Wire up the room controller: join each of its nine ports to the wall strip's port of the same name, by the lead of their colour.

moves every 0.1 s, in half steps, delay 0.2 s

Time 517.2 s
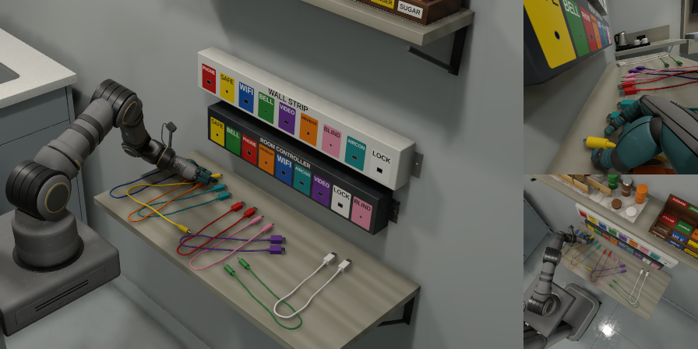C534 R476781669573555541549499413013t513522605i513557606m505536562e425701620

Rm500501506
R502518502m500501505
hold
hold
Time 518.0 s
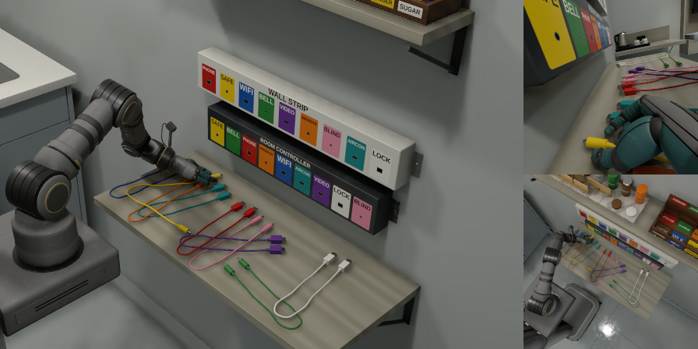C534 R476781669573555540549499413013t513522605i513557606m505537565e425701620

R505522505t500505500i500493500m500500498
Rt500505500i501493500
Rt500505500i501492500
R503520505502500500500t500505500i501493500m500499502
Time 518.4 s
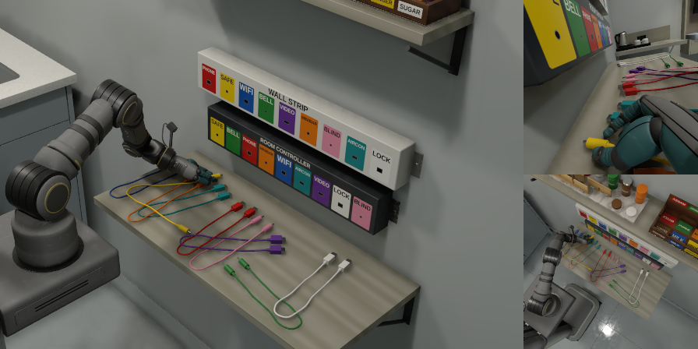C534 R476782669573555541549499413008t513525605i513553606m505537561e426701620

Rt500505500
Rt500503499i501494498
R503518503t500507497i501490496m500500501
Rt501511496i502487494m500500498
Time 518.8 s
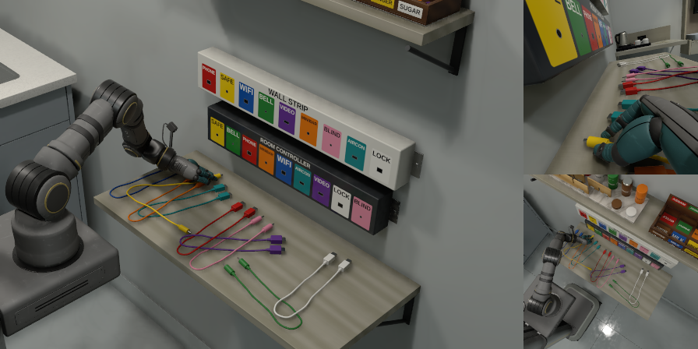C534 R476782670573556541549499413003t513528605i513549607m505537559e426702620

Rm500500498
Rm500500498
Ri502489496m500500498
Rm500500498
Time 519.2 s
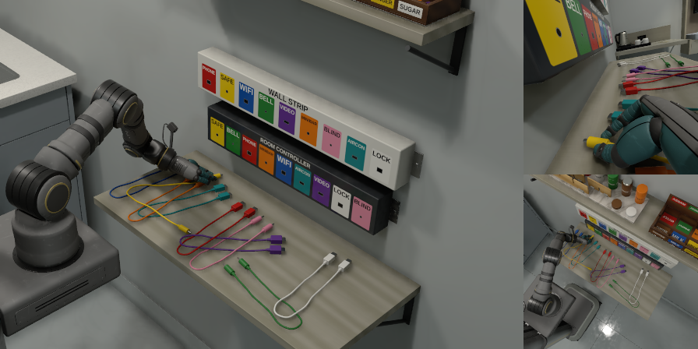C534 R477782670573555541549499413002t513527605i513547605m505537556e426702620

hold
Rm500501499
hold
hold
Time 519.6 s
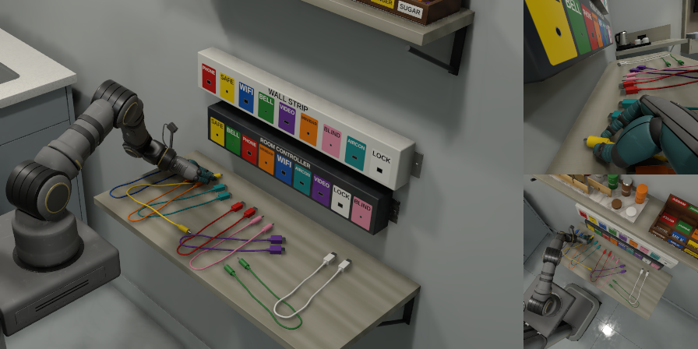C534 R477782670573555541549499413002t514528604i514547606m505537553e426702620

R502504502
R506496501
R511494504500500498500
R516494507
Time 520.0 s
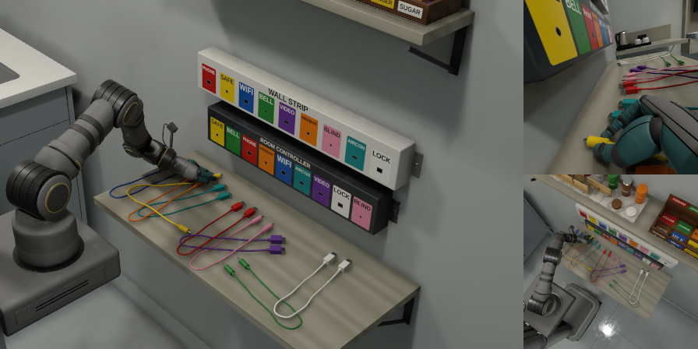C534 R477782670572555541550499413003t514528604i514548606m505538553e426702620

R518498508502500498500t500507498i501492497
R519502510t500504499i500495499
R516504507t500501500i500498500
Rt501500500i501500500
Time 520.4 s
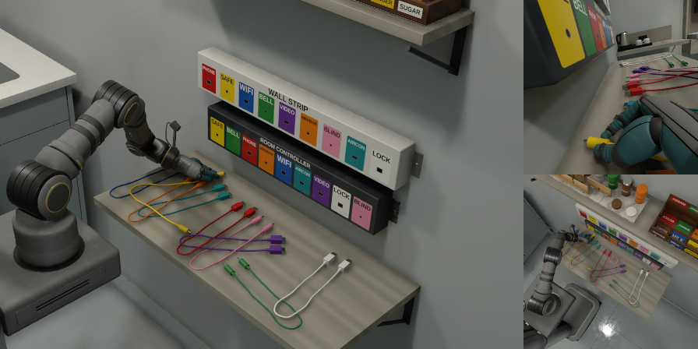C534 R479781671573554541550499413003t513527604i514547606m505538553e426702620

Rt500499500i500501500
Rt500498499i500502499
Ri500502499
Rt500494500i500507499m500500501
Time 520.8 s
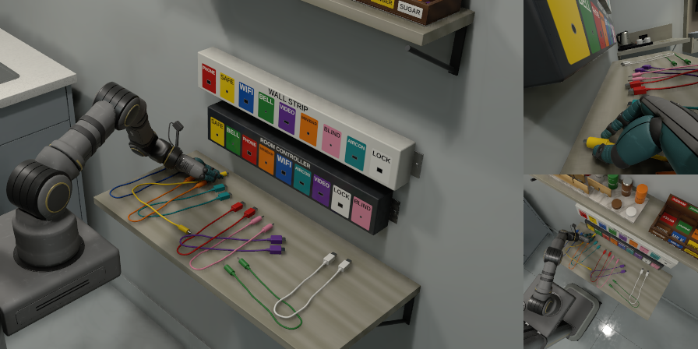C534 R481782672573554541550499413005t513526605i514549606m505538553e426703620

Ri499508500m500501503
Rt500497500i499506500m500499504
Rm500498506
Rt500501500m500499504
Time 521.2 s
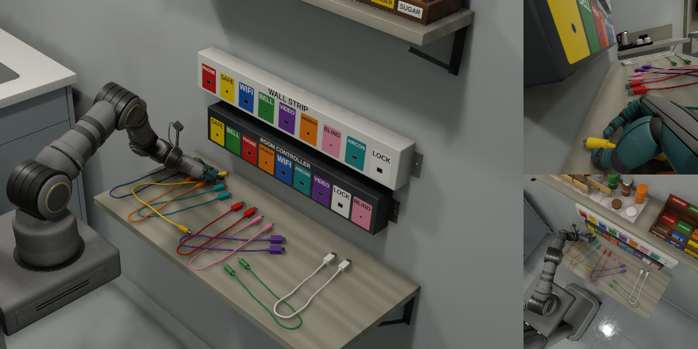C534 R481782672573554541550499413014t513521604i513556605m505539555e426703620

Rm500500503
Rm500500502
Rm500500502
Rm500500502
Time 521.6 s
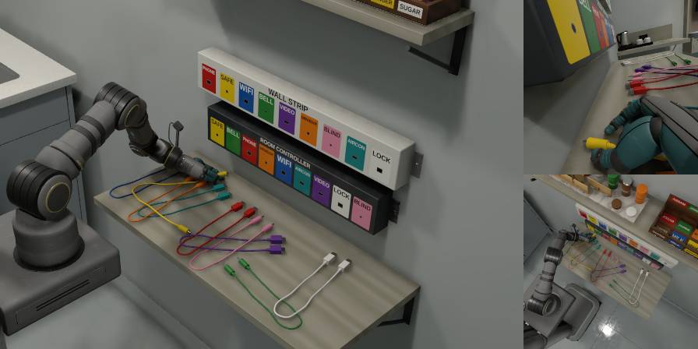C534 R481782672573554541550499413013t513521604i513557605m505537559e426703620

Rm500500502
hold
hold
hold
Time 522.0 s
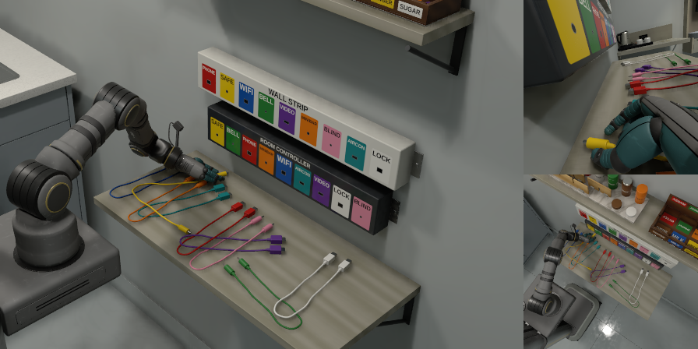C534 R481782672573554541550499413013t513522604i513557605m505537562e426703620

hold
R500500502497500505500
R499502506496500509500t500503500i500498500
R499502506496500509500t500505500i500496500
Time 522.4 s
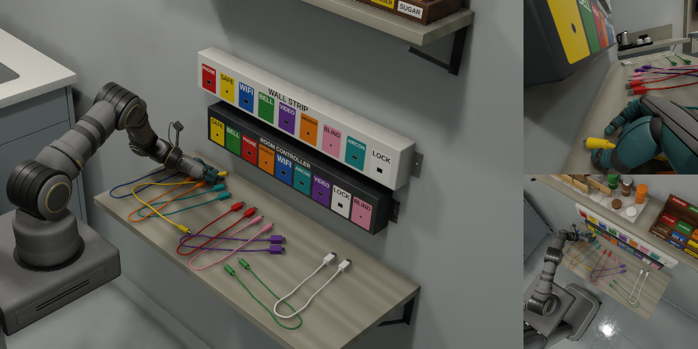C534 R481782672573554541550499413013t513522604i513557605m505537562e426703620

Ri500496500
Rt499504500i500495500
Rt499504500i500495500
Rt499504500i500495500
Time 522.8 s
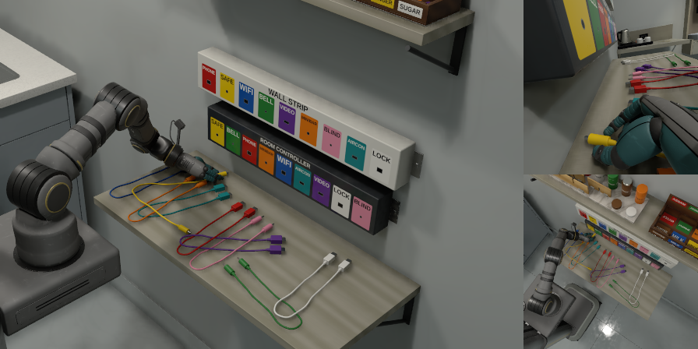C534 R480782673571558540550500413007t514525604i513554605m505537562e427703620

Rt499505500i500495500
Rt499502499i500498499
Rt500506498i501494498m500500499
Rt500510496i502490496m500500497
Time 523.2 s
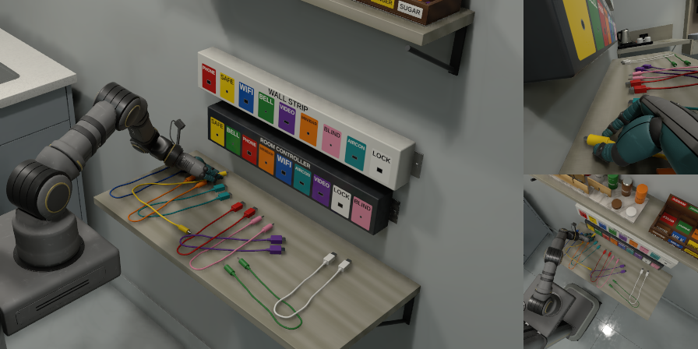C534 R480782673571558540550500413003t513528605i513550606m505537562e427703620

Rt500508498i501493498
Rt499504499i500496499m500500497
Rm500500497
hold
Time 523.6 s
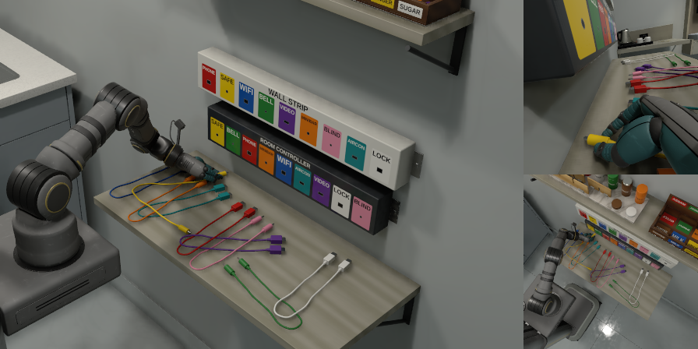C534 R480782673571558540550500413002t514528604i513550605m505537560e427703620

Rm500500498
hold
hold
R491486488
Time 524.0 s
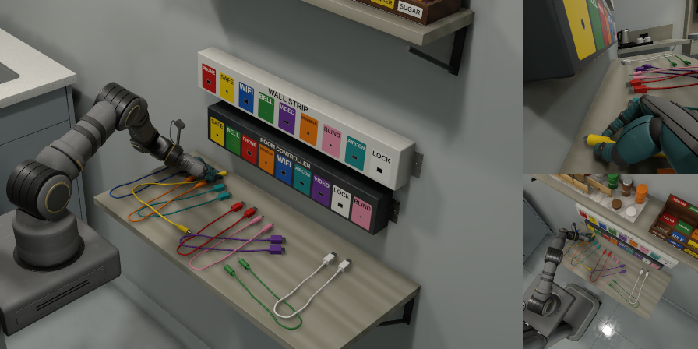C534 R480782673571558540550500413003t514528605i513550606m505537557e427703620

R480470476
R465442463500498500500
R454420451502496500500
R446398442502490500500t501505498i501495498
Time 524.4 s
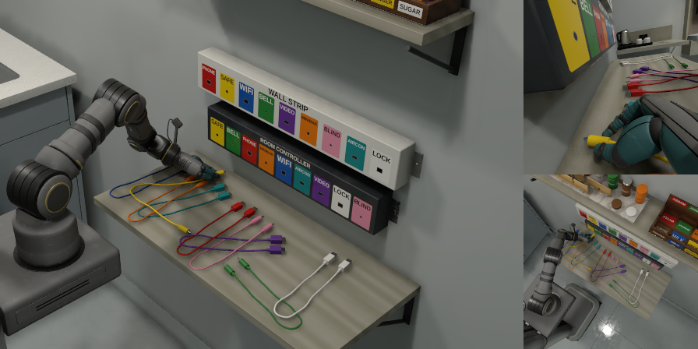C534 R478779671570558540550500413003t513528605i513550606m505537557e426700619

R443388437502484500500t501506498i501494498m500500499
R437392428502476498500t501507498i501493498m500500498
R434406426502470498500t501508498i501492498
R469428460502472498500t501509497i501491497m500500498
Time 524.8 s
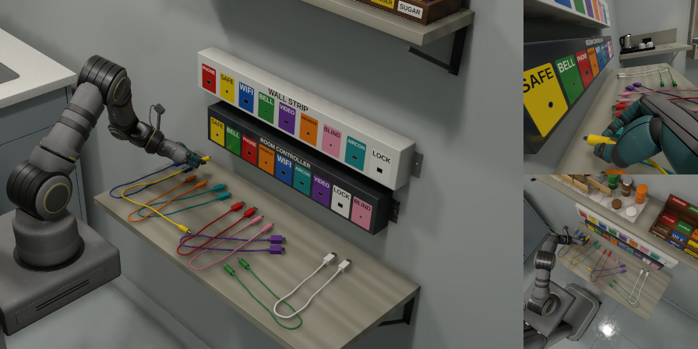C534 R468762661567558546556501417003t513528604i513550605m505537556e422682609

R511452502500478498500t502510497i502490496m500500498
R540478532500488500500t501509497i501492497m500501498
R544496539500494500500t501505499i501496499
R530502526t500504499i500497499m500500501
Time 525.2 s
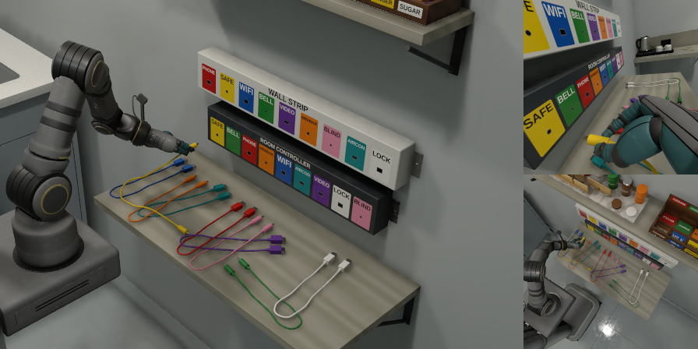C534 R464750656560556557569500427002t513528604i513549605m505537554e414668595

Rm500499502
hold
R502500500m500500502
hold
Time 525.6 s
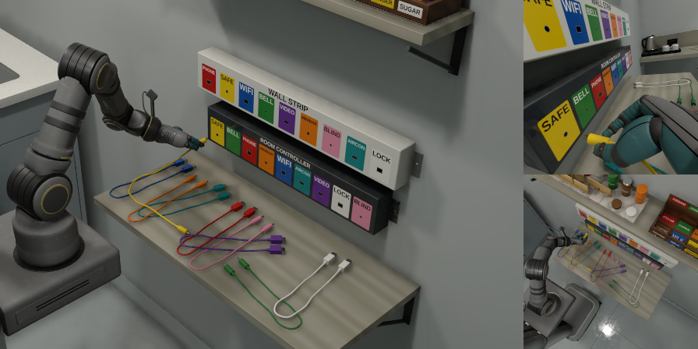C534 R468750660559556558570500428003t513528604i513550605m505537554e416669597

R502500502t501505499i501495499m500500501
R510498508497500503500
R520496518493500508500t501506498i501494498m500500499
R526496523490500510500i501493498
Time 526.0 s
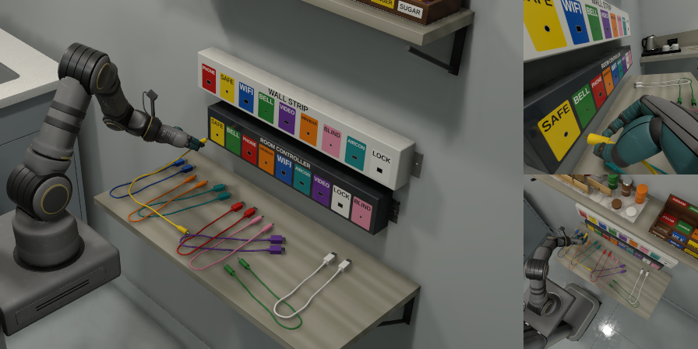C534 R469750660559556558570500428003t513528604i513550605m506537556e417670597

R528496524490500510500
R521498520492500508500t501507498
R518498515
R513498511
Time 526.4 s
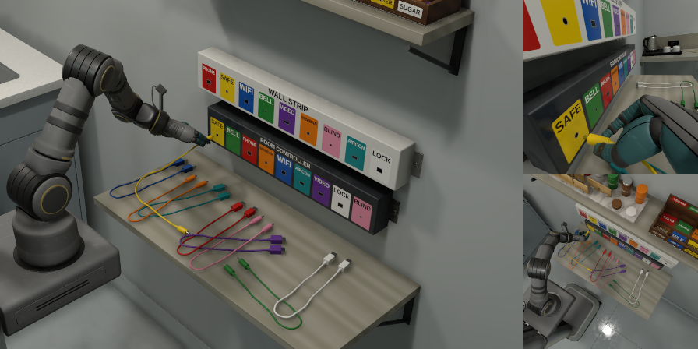C534 R473750664556563554570500428003t514528604i513549605m506537555e418671598

R512500510
R510500506
hold
Rt501508498i501493497
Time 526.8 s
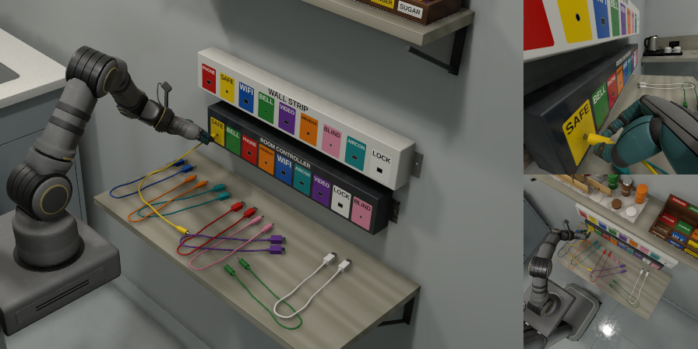C534 R475750666555564553570500428003t513528604i513549605m506537555e420672599

Rt502509498i501491497m500500499
Rt502511497i501490497m500500498
R503500503t503514496i502487496
R506500507t503517494i503483493
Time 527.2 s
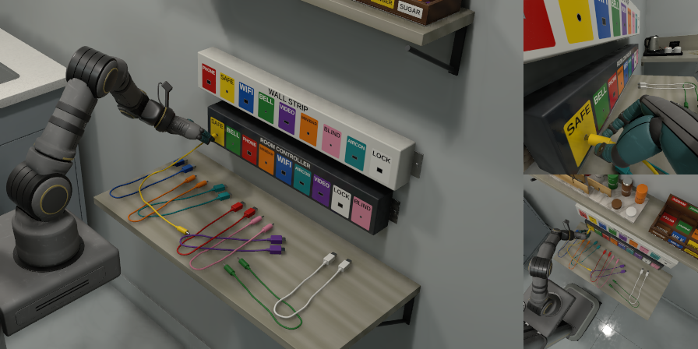C534 R475750666555564553570500428002t513529604i513549605m506537555e420673599

R508500510502500502500
R511500512t503517494i503482493
R511502514502502502500t504517494
hold
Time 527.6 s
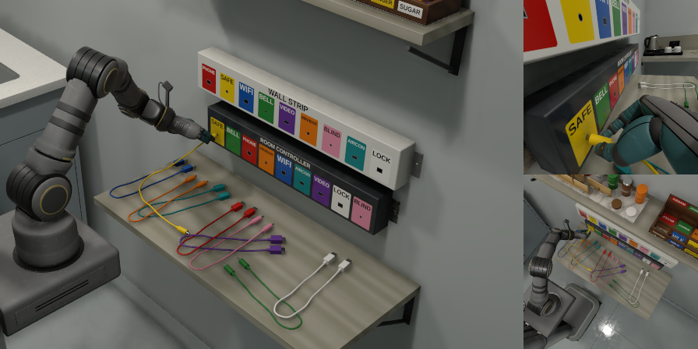C534 R475750667555564554570501428001t512529604i513549605m506537553e420673599

hold
R508500510
hold
hold
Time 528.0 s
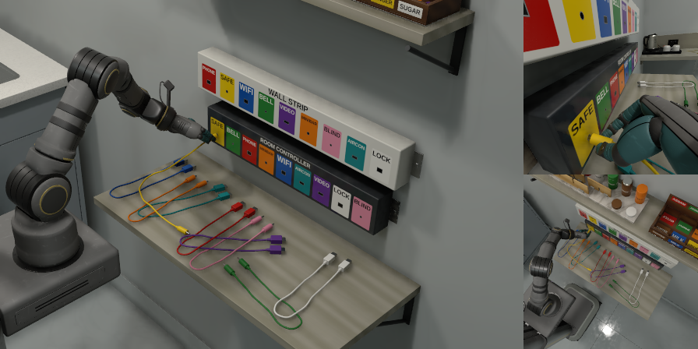C534 R476750668555564553569501427001t511530604i513550606m506537553e421673600

R511500512t507519492i504479490m500501500
R514500515502500502500t507523490i505475488
R516500519505502503500i505475487
R517500523505502503500t504524489
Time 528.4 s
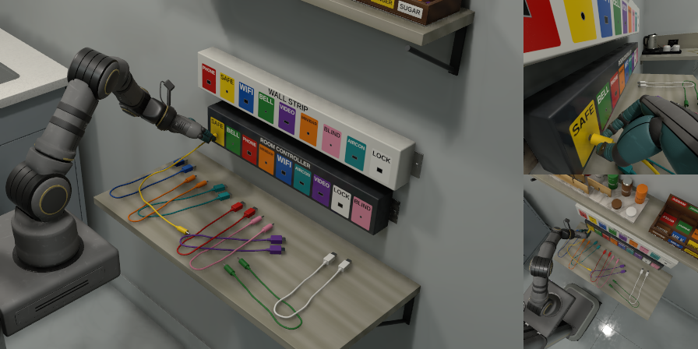C534 R476750668555564553569501427001t511530604i513549605m506538553e421674600

hold
hold
hold
R506506509t504516493i503482492
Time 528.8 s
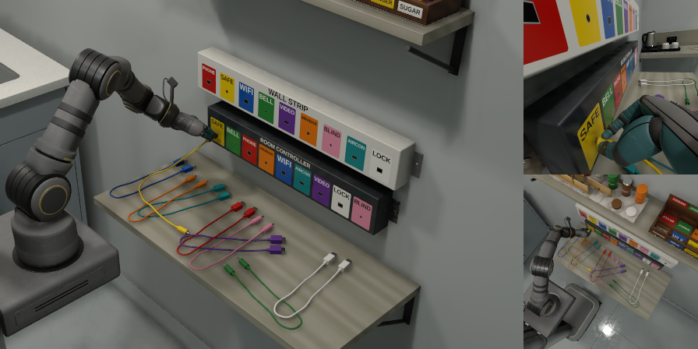C534 R477749669555564553567504426000t510533603i514548605m506538553e421674601

R505504505t501506498i501494498
R505502503t500499500i499500500
R502500502500500500500t500498500i499502500
Rt501498500i499502500
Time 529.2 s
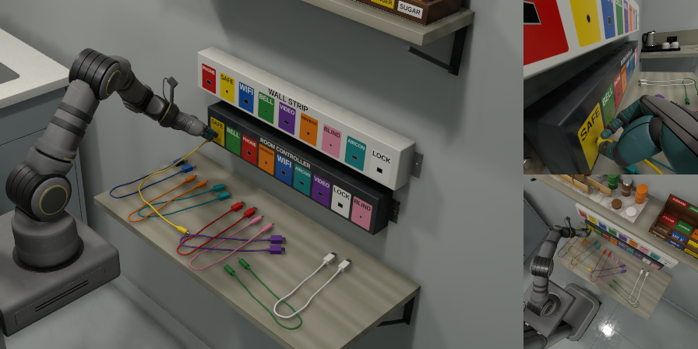C534 R477749669555564554567504426000t509533603i515548605m506538553e421674601

Rt501498500i500502500
Rt501494500i499506500m500500501
Rt501493501i499507500m500500502
Rt502494501i499508500m500499503
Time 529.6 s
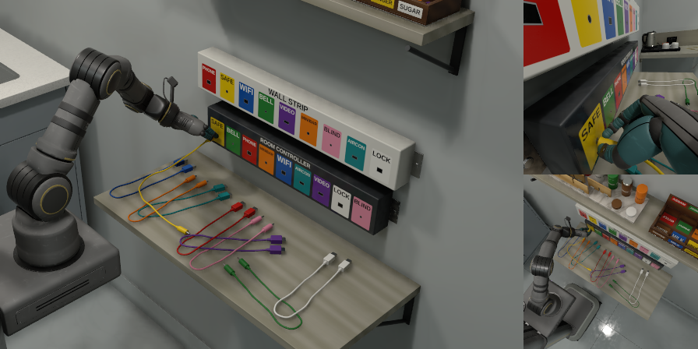C534 R477749670555564553567504426002t510530603i513551605m506538553e421674600

Rt502496501i500503500m500499507
hold
Ri500499500m500498504
Rm500500503
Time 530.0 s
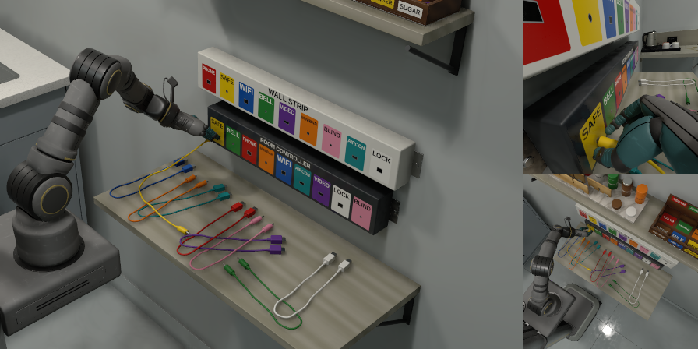C534 R477749670555564553567504426012t512523604i513558605m506537558e421674601

R502500498502500500500
R496502493507500494500
R491504488511500487500
R486506483513500485500
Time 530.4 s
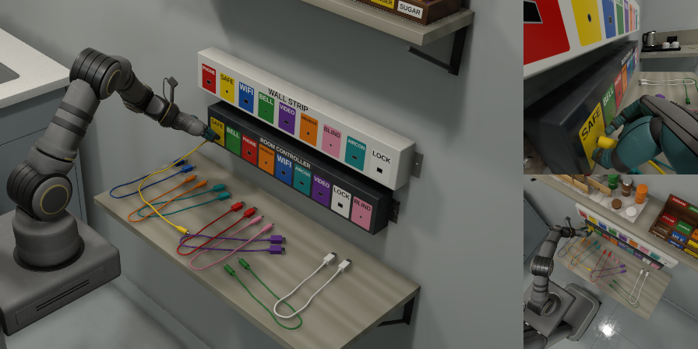C534 R477749670555564554567504426012t512522604i513557605m506537562e421674600

R486506483515498482500
R486506483516498482500
R488506482516500482500
R491508486520500479500
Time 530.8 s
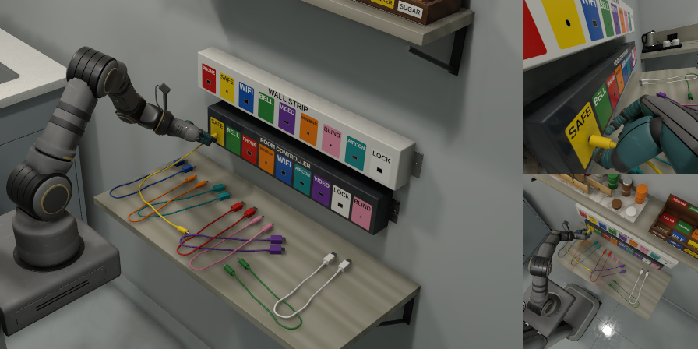C534 R475750667560553559568504427012t512522604i513557605m506537562e420673600

R493508489523500474500
R496508493526500472500
R495506495528500471500
R497508495530500471500
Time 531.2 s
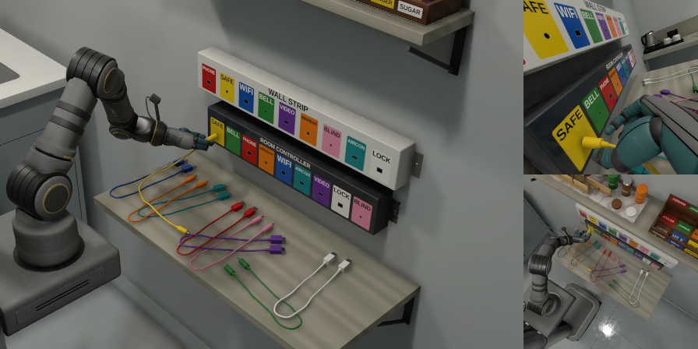C534 R473750665567537565569503428012t512522604i513557605m506537562e419674602

R497508495530500469500
R497508495530500469500e514546536
R497506497526498472500
R499504496518498482500
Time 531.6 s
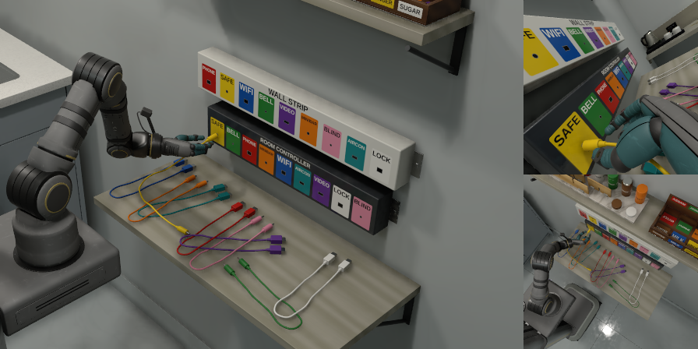C534 R473751664571512569570504428012t512522604i513557605m506537562e420680608

R500502498510500490500
hold
hold
hold
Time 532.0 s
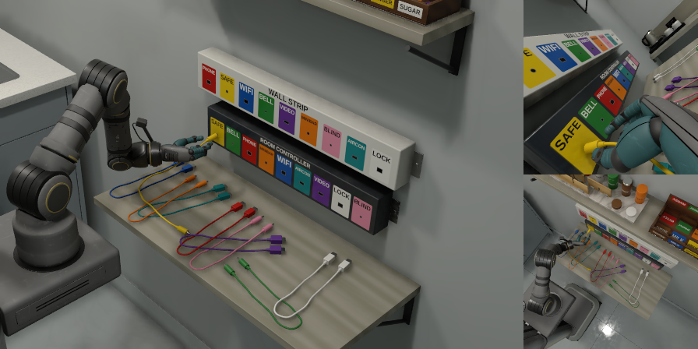C534 R472751664571496570570504429012t512522604i513557605m506537562e422686613

R504502499t501502500i500499500
R506506501t500504500i500497500
hold
Rt500504500i500496500
